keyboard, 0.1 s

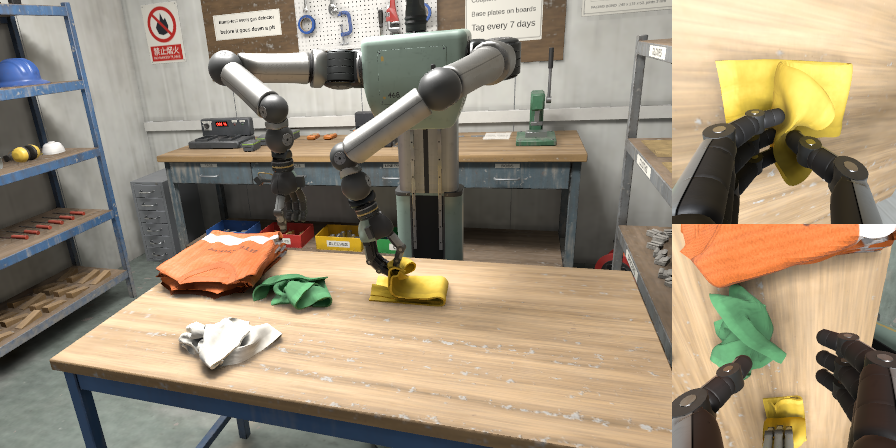R -168 464 1378, 1 100 0, 33 0 94, 65, tips 0 -42 145, 23 40 146, 0 40 146, -23 40 146. L 103 566 1250, 34 93 -12, 88 -36 -31, 7, tips 0 11 143, 23 -9 145, 0 -14 147, -23 -10 145. Base. Camera 1449, -3 33 94, 100 8 0

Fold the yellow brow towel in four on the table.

R> x1 L> d12 r8 s4 i1 j1 x7 thumb 0 -2 1
